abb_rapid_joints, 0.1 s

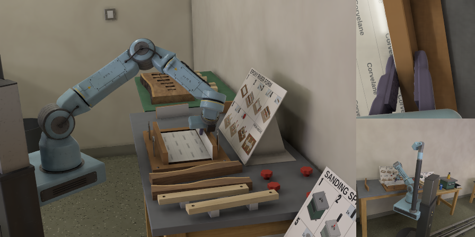R joints 15 56 -47 89 -76 -102 -110, 542 -295 67, 33 50 -80, 83 -56 -1, 17. Torso joints 500. Base. Camera -710 -1527 693, 63 71 -31, 73 -68 -5
MoveAbsJ [15.4,55.9,-47.5,89.5,-75.5,-102.2,-110.4], vmax, fine, tool0;
g_MoveTo 17.4;
Set_torso [500.2];
Set_base [0.0,0.0,0.0];

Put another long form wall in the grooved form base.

MoveAbsJ [15.9,56.0,-47.3,89.5,-75.3,-102.5,-111.0], vmax, fine, tool0;
g_MoveTo 0.4;
